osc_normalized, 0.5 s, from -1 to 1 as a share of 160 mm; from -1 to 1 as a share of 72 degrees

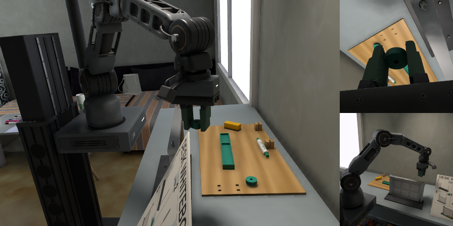R 430 -371 234, 0 0 -100, -94 33 0, 28. Base. Camera 444 -902 446, -13 94 -33, 99 11 -9

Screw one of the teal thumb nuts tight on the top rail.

[-0.301, -0.159, 0.132, 0.002, -0.002, -0.083, 1.00, 0.000, 0.000, 0.000]
